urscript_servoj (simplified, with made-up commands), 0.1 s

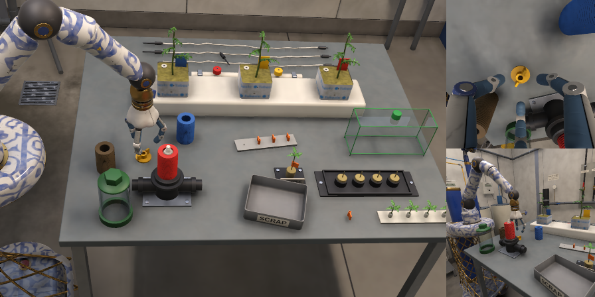R joints -3 34 7 106 -7 40 67, 513 64 71, 1 0 -100, 60 -80 1, 61, tips 0 -38 146, 34 19 146, -33 20 146. Torso joints 588. Base. Camera 401 -1164 1326, 20 67 -72, 98 -19 9
servoj([-0.0437, 0.6012, 0.1255, 1.8443, -0.1155, 0.6974, 1.1645])
rq_move(145)
set_thumb([0.000, -0.038, 0.146])
set_index([0.034, 0.019, 0.146])
set_middle([-0.033, 0.020, 0.146])
set_torso([0.588])
set_base([0.000, 0.000, 0.0000])

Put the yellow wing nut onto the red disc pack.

servoj([-0.0431, 0.6112, 0.1247, 1.8458, -0.1177, 0.6858, 1.1607])
rq_move(147)
set_thumb([0.000, -0.037, 0.146])
set_index([0.033, 0.019, 0.146])
set_middle([-0.032, 0.019, 0.146])
set_base([0.000, 0.000, -0.0001])
